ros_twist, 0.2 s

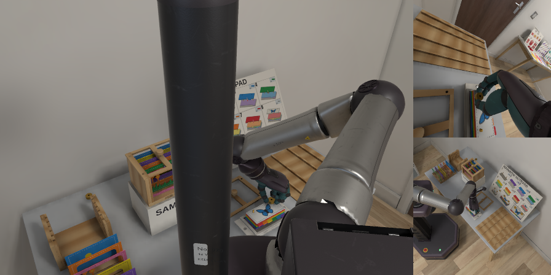R 484 22 55, 1 0 -100, 18 -98 0, 14, tips 15 31 124, 24 61 125, 6 61 125, -10 43 56, -22 42 51. Base. Camera -286 121 811, 81 10 -57, 12 -99 -1

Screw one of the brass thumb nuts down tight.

twist: {linear: {x: -0.004, y: -0.003, z: -0.002}, angular: {x: 0.00, y: 0.01, z: -2.06}}
gripper: {position: 0.000}
thumb: {thumb_x: 0.000, thumb_y: 0.000, thumb_z: 0.000}
index: {index_x: 0.000, index_y: 0.000, index_z: 0.000}
middle: {middle_x: 0.000, middle_y: 0.000, middle_z: 0.000}
ring: {ring_x: 0.000, ring_y: 0.000, ring_z: 0.000}
little: {little_x: 0.000, little_y: 0.000, little_z: 0.000}
cmd_vel: {linear: {x: 0.000, y: 0.000}, angular: {z: 0.00}}
